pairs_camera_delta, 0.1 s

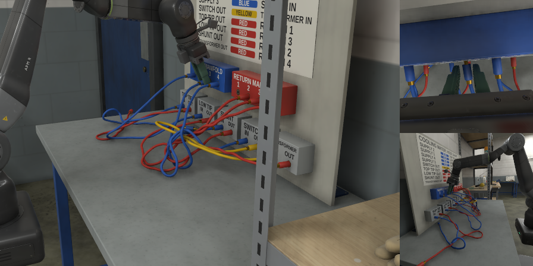R 12 -165 1403, 34 81 48, 45 31 -84, 22. Base. Camera 498, 1 -95 -31

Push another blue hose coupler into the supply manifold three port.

position x=-2 y=+1 z=+0 rotation rx=+1.5 ry=+0.6 rz=-2.8 | base forward=+0 left=+0 turn_left=+0.0
